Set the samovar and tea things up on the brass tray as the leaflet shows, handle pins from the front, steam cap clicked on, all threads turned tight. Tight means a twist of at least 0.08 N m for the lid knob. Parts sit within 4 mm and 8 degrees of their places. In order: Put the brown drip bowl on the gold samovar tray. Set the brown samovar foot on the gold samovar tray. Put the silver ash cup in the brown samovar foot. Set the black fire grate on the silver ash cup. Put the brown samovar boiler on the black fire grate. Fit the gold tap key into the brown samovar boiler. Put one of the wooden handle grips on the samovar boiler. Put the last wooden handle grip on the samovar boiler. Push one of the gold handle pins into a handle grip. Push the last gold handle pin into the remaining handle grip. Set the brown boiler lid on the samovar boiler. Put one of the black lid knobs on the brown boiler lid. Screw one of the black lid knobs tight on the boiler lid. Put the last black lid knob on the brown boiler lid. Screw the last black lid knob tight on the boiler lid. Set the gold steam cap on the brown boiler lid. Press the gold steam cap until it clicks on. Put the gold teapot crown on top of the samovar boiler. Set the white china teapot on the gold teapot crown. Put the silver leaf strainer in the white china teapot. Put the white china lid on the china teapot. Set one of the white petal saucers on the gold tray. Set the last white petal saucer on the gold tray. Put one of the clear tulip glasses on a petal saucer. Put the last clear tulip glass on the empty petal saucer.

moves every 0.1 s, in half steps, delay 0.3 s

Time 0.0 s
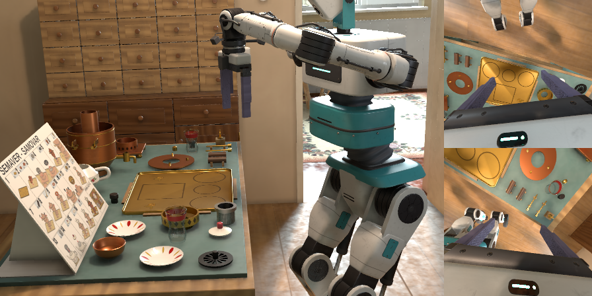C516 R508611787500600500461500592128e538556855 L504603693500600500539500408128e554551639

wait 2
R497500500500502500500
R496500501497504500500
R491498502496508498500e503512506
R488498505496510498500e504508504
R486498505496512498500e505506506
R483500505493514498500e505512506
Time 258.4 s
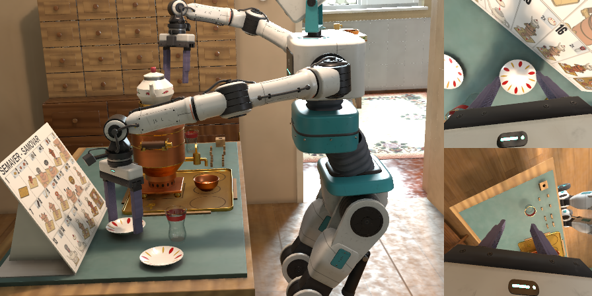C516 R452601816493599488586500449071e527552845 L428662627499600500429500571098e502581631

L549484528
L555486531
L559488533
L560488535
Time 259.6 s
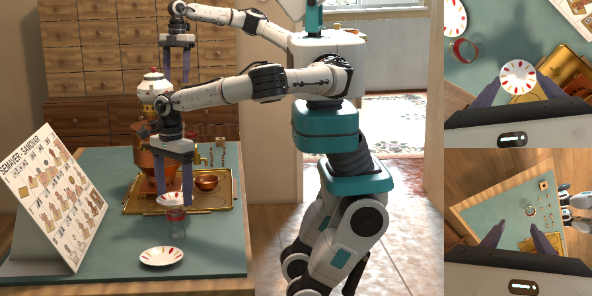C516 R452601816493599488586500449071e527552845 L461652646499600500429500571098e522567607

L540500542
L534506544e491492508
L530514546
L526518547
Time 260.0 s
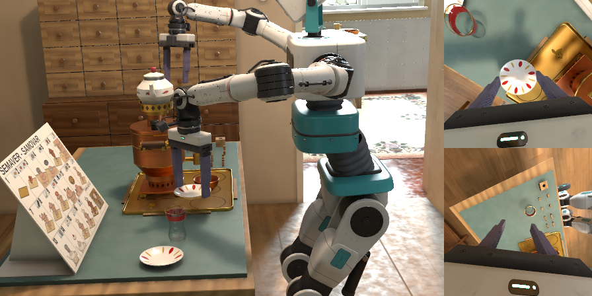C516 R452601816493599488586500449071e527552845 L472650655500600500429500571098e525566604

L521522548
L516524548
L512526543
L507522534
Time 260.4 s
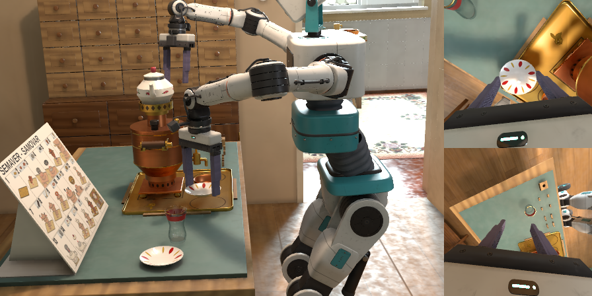C516 R452601816493599488586500449071e527552845 L478653665500600500429500571098e522565606

L505512520
hold
L500500500
hold
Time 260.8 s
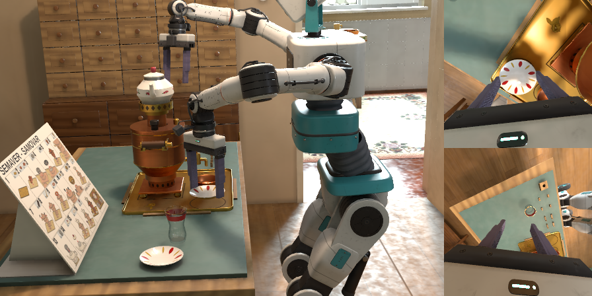C516 R452601816493599488586500449071e527552845 L480658673500600500430500571098e517567611

hold
hold
L500512500499500501500
L497524500
L497524500
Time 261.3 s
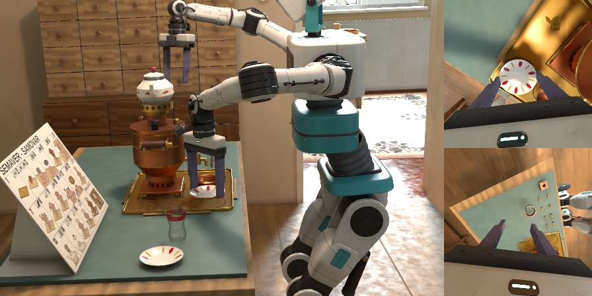C516 R452601816493599488586500449071e527552845 L480658673500600500430500571098e516567612

L499516501500500500516e496502504
L500508500e495496507
L500502500
L500500500
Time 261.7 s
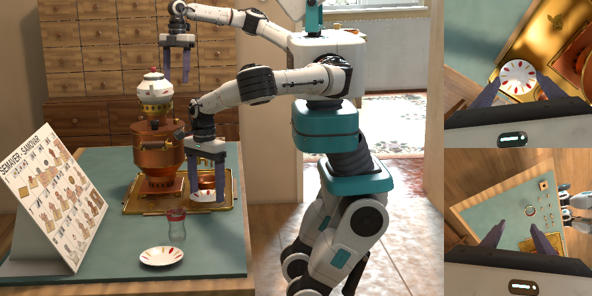C516 R452601816493599488586500449071e527552845 L480662673500600499430500571098e515569612

hold
hold
hold
hold
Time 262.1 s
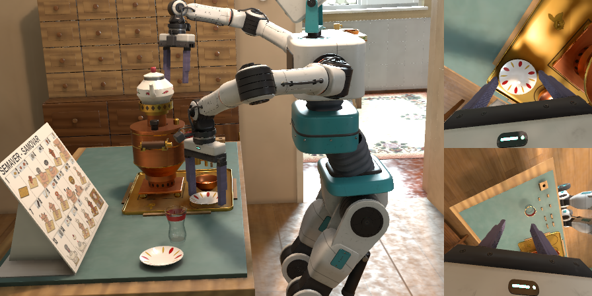C516 R452601816493599488586500449071e527552845 L480663674500600499430500571114e515568613

L499478490497500503500
L498456477496500504508
L496450447494500505500
L492458419493500507500
L488464403493500507500
L488468403494500505500e563494457
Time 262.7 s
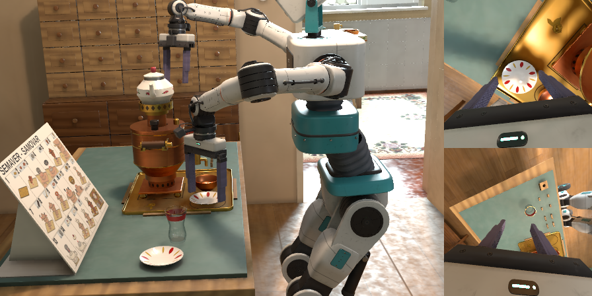C516 R452601816493599488586500449071e527552845 L480659671498600498430500571114e517566611

L486472403496500504500
L483474403496500504500
L479478401496500504500
L473484401494500503500
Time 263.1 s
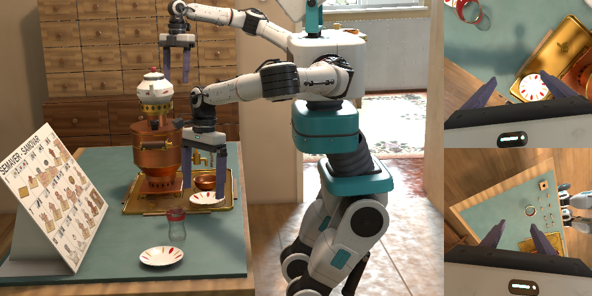C516 R452601816493599488586500449071e527552845 L478650652493600493430500571122e530565601

L463492404494500503500
L457498407494500505500e512500495
L451506409494500505500
L450514411494500505500
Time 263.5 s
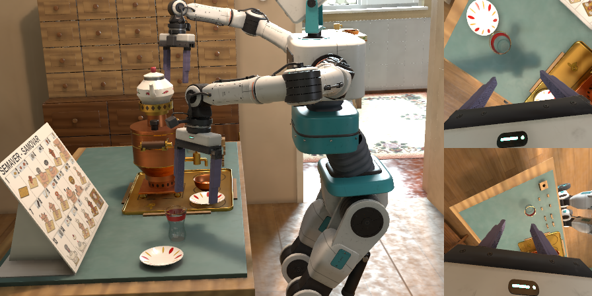C516 R452601816493599488586500449071e527552845 L473645631490599491430500571122e541567595

L455524411494500505500
L461530411494500505500
L467534409494500508500
L474536411494500508500
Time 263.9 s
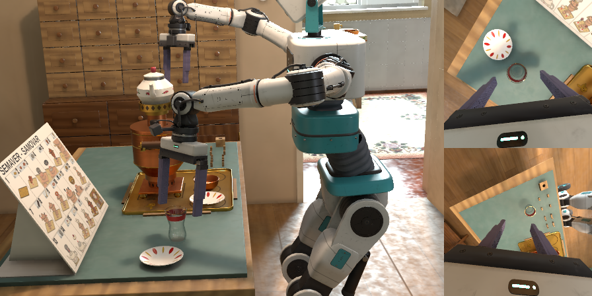C516 R452601816493599488586500449071e527552845 L463647611487598487430500571122e542568595

L483536421494498505500e494506503
L486530440496500504500
L492516467
hold
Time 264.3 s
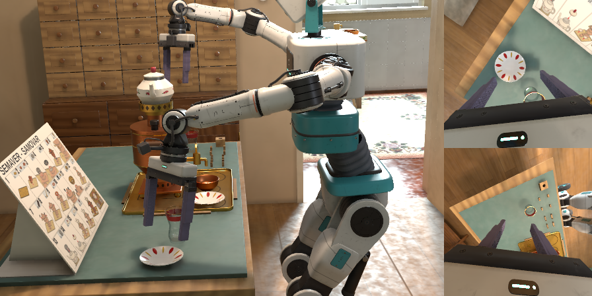C516 R452601816493599488586500449071e527552845 L456654591483597484430500571122e540571595

hold
hold
L499514501
L499528501
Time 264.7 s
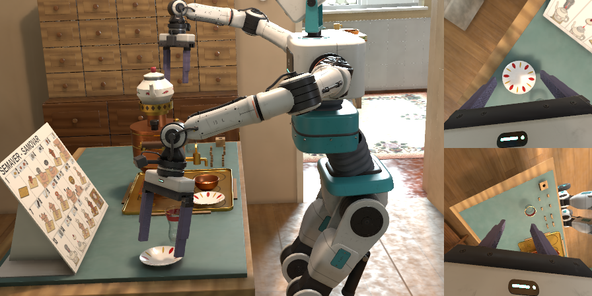C516 R452601816493599488586500449071e527552845 L455658582482597482430500571122e539572595

L500532503
L500526503
L499514501
hold
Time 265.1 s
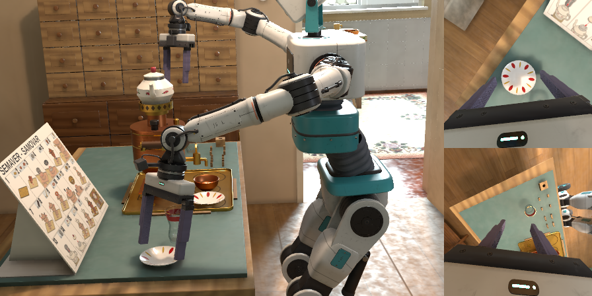C516 R452601816493599488586500449071e527552845 L454661583482597482430500571122e538572596

L500500500
L500500500500500500494
hold
hold
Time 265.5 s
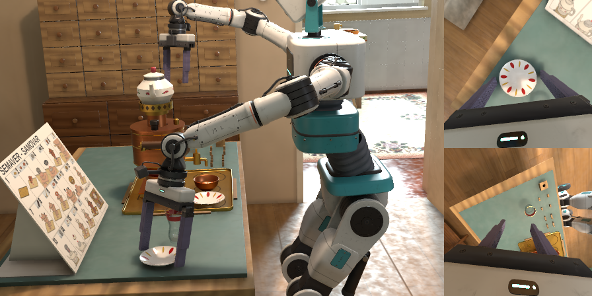C516 R452601816493599488586500449071e527552845 L454664583482597482430500571122e537573596

hold
L500500500500500500494
hold
L500500500500500500494
hold
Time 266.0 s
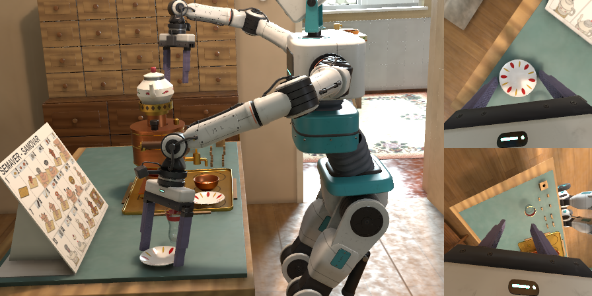C516 R452601816493599488586500449071e527552845 L454664583482597482430500571110e537573596

L500500500500500500494
hold
L500500500500500500494
hold
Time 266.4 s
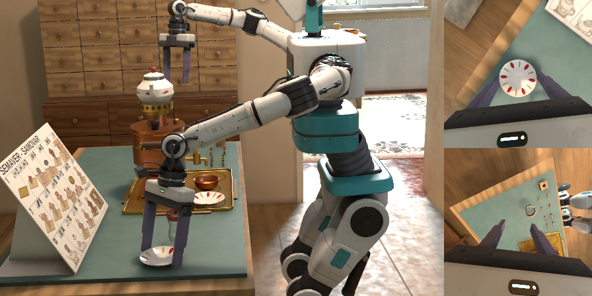C516 R452601816493599488586500449071e527552845 L454664583482597482430500571102e537573596

L500500500500500500494
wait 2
L499468501
L494434503
L491410514
L492402524e506470500
L499400538e506468500
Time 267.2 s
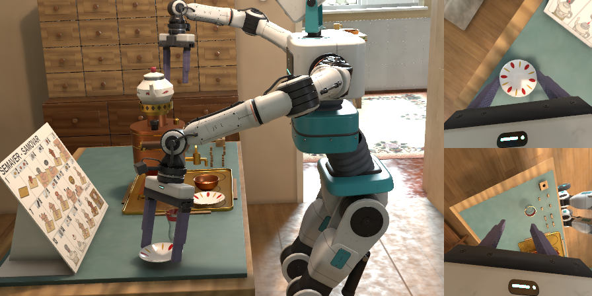C516 R452601816493599488586500449071e527552845 L454660583481597482430500571102e538573596

L508408554e510474499
L517422568e514478498
L524434578
L531446585
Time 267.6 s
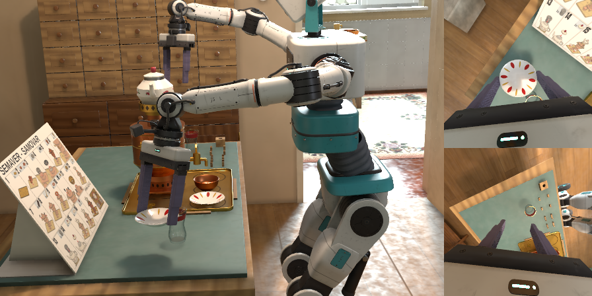C516 R452601816493599488586500449071e527552845 L453639590481597482430500571102e540567595

L535458593
L537468596
L538476600
L540480601e485480511
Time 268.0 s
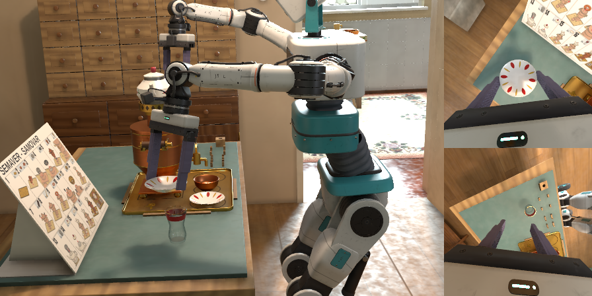C516 R452601816493599488586500449071e527552845 L459625607481596482430500571102e542563595

L540484601e479472516
L537486601e469472522
L534488604e465470526
L532488605e458464535
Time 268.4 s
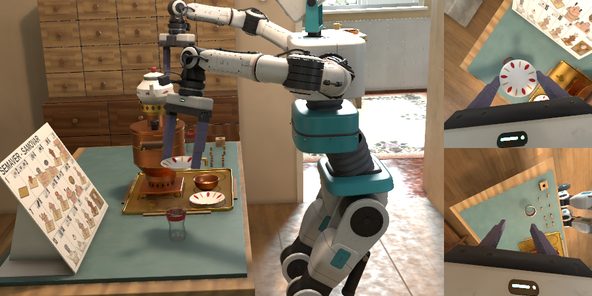C516 R452601816493599488586500449071e527552845 L467620628481596481430500571102e541560596

L531490604
L528492604
L527494605
L525496606
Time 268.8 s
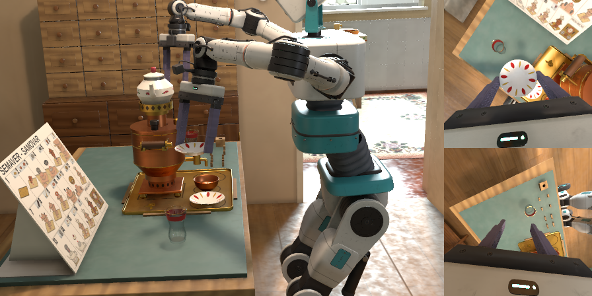C516 R452601816493599488586500449071e527552845 L475617650481596481430500571102e534553602

L525496606e448462574
L522498606e450464579
L520500606e453472585
L518506604e455480591
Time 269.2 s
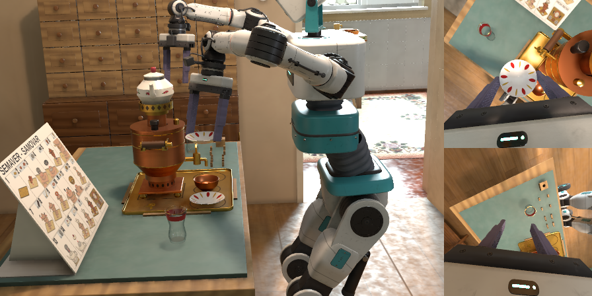C516 R452601816493599488586500449071e527552845 L480616673482597481430500571102e522546614

L517512606e458486594
L514524603e461496597
L509538600e463508597
L502554589e467520592
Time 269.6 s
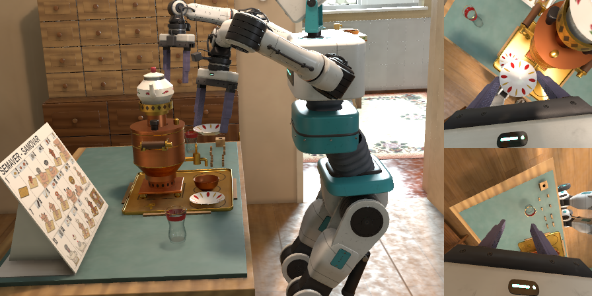C516 R452601816493599488586500449071e527552845 L485616696482597481430500571102e511539633

L497566581
L492580566
L487590555
L481598539501500501500e480554553
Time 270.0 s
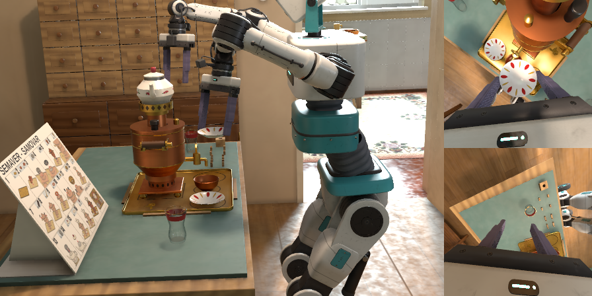C516 R452601816493599488586500449071e527552845 L486626717482597481430501571102e503541655

L479598527e484556542
L479588516e487552528
L483572508e491544516
L489540502e495524507
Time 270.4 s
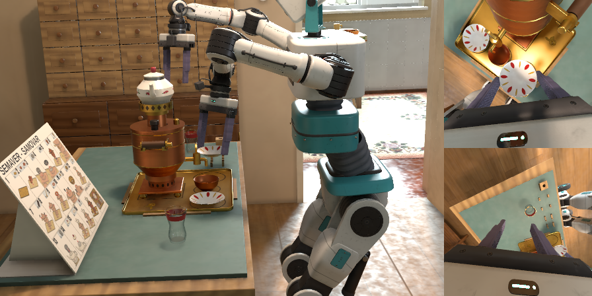C516 R452601816493599488586500449071e527552845 L484646728482597481430501571102e497552670

Le499508501
L499500499
hold
hold
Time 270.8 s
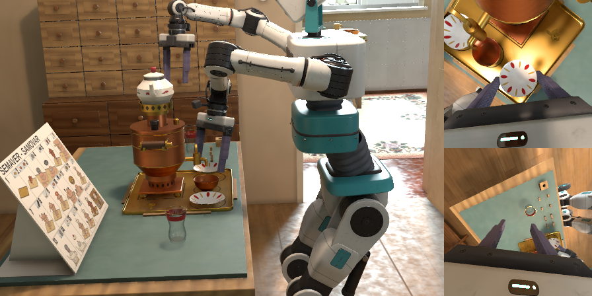C516 R452601816493599488586500449071e527552845 L481658730482597482430500571102e495561674

hold
L499512499
L500524497
L500526497
L500518500500500500512
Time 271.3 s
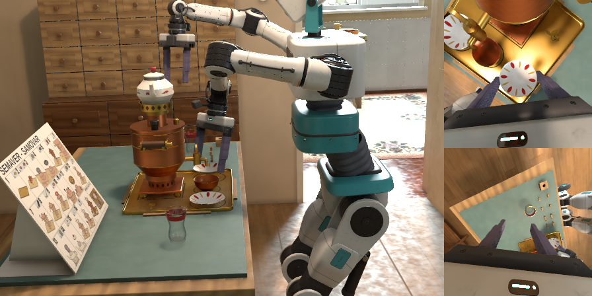C516 R452601816493599488586500449071e527552845 L480658730481597482430500571102e495561674

L499510501
hold
hold
hold
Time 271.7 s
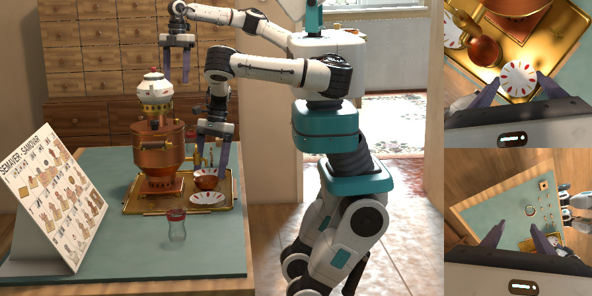C516 R452601816493599488586500449071e527552845 L480663729482597482430500571102e495564675

hold
L501474499501500499500
L504448496504500496494e504466478
L520434480509500489500e506458446
L538434461514500485500e508462413
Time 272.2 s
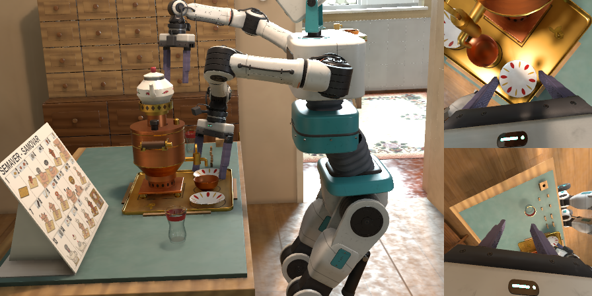C516 R452601816493599488586500449071e527552845 L480663729482597482430500571114e495564675

L548436443514500485500e514466396
L553442434511500488494e521470395
L551446428509500489500e530474398
L543448422506500489494e538478396
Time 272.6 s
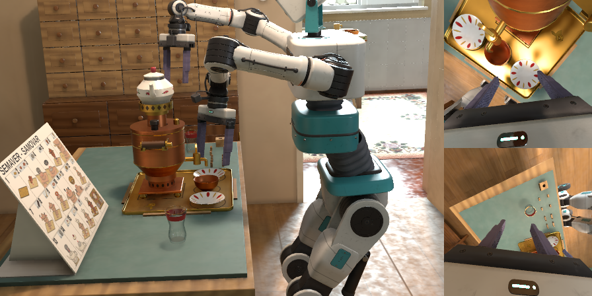C516 R452601816493599488586500449071e527552845 L486649724489599490430499571108e496556663

L526450415505500490500e547484396
L511450410505500493494
L497452406503500495500
L485456406502500496494
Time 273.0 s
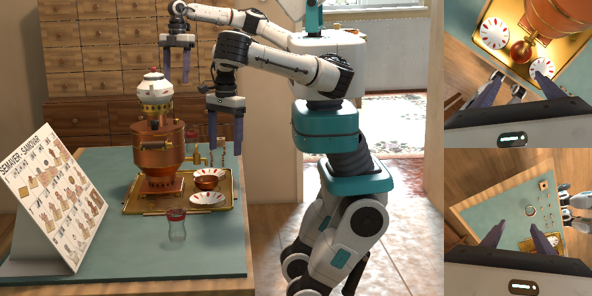C516 R452601816493599488586500449071e527552845 L496637708496600497430499571096e502550640

L473462406
L465468407499498499494e554508441
L461478406e551508452
L460490404499500499495
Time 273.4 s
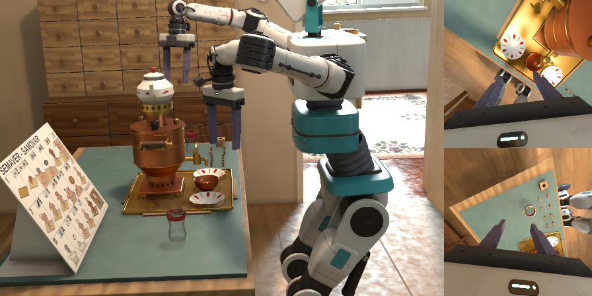C516 R452601816493599488586500449071e527552845 L494627688499600501430499572084e515551618

L459502403
L460512401
L461518403
L461522406
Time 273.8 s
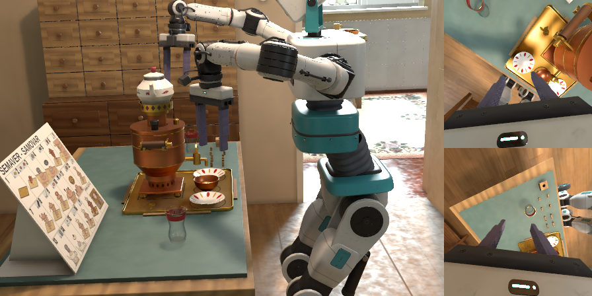C516 R452601816493599488586500449071e527552845 L486623667500600501430499571073e527554606

L460526407e525514483
L460530407
L461532409
L462536410
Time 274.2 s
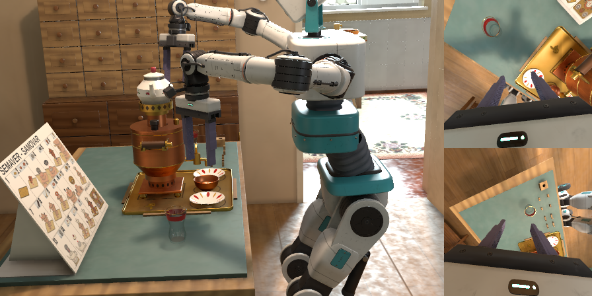C516 R452601816493599488586500449071e527552845 L477627646500600501430500571073e535561599

L462536410
L462538413
L469534423
L475528439
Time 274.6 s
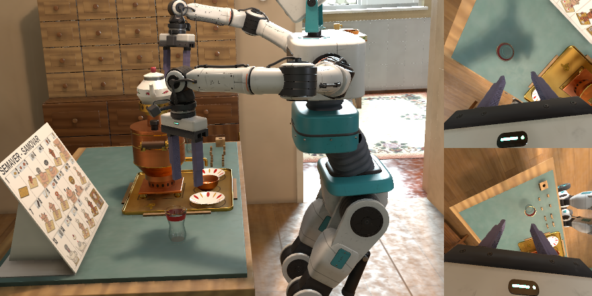C516 R452601816493599488586500449071e527552845 L469634626500600501430500571073e538564597

L483514467
L493504490
hold
hold
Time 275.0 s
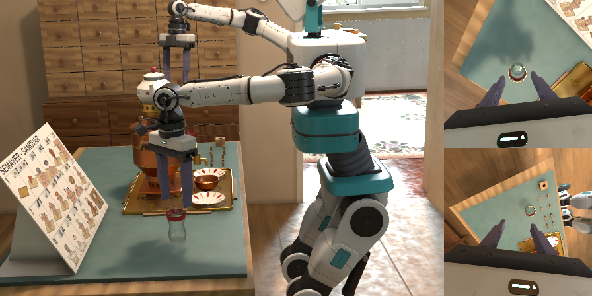C516 R452601816493599488586500449071e527552845 L463641611500600501430500571073e537567597

L500516503e499496501
L500530503
L499534501
L500530500
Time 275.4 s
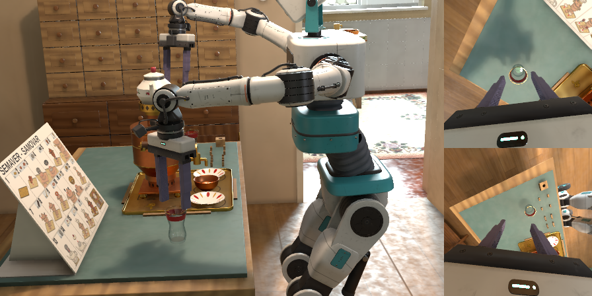C516 R452601816493599488586500449071e527552845 L462642610500600500430500571073e536568597

L500518500
hold
hold
L500498500500500500494
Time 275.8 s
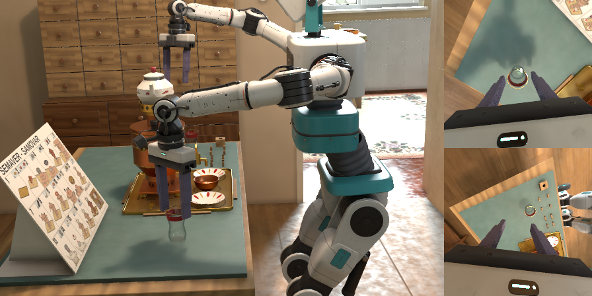C516 R452601816493599488586500449071e527552845 L462648611500600500430500571073e535568597

hold
hold
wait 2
L500500500500500500494
hold
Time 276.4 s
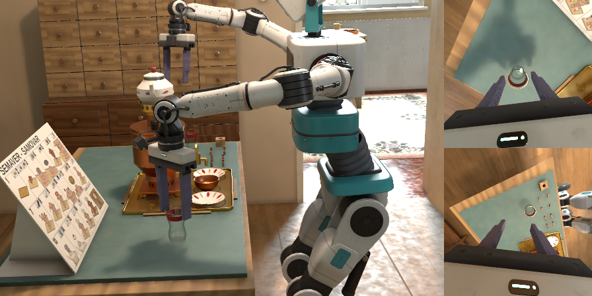C516 R452601816493599488586500449071e527552845 L462648611500600500430500571067e535569597

L500500500500500500494
hold
L500500500500500500494
hold
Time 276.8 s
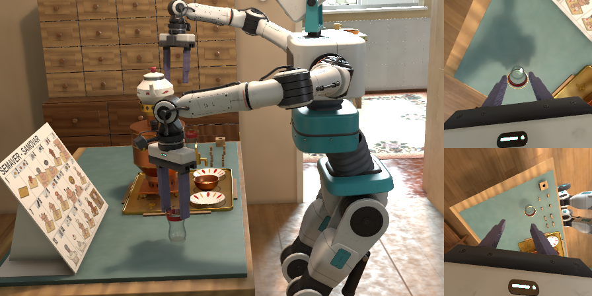C516 R452601816493599488586500449071e527552845 L462648611500600500430500571055e535569597

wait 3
L500490500
L501482501
L504478513
L507480526
